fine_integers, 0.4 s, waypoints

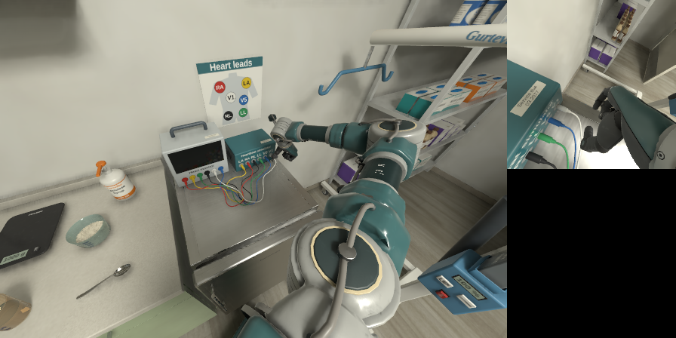R 372 -641 937, 34 9 -93, -44 -86 -25, 23, tips 16 21 107, 17 72 108, 6 45 69, -10 41 61, -22 40 55. Base. Head -53 44. Camera 100 -72 1470, 43 -57 -70, -80 -60 0
37200,-64094,93737,-28330,7267,-4693,2267,1611,2072,10674,1659,7204,10782,626,4475,6898,-965,4135,6094,-2174,3989,5539,0,0,0,-9243,7717

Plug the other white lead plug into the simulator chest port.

31473,-61237,96201,-30592,7467,-5549,2351,1623,1972,10692,1635,7302,10777,626,4363,7379,-964,4110,6420,-2187,4003,5767,0,0,0,-9234,7717
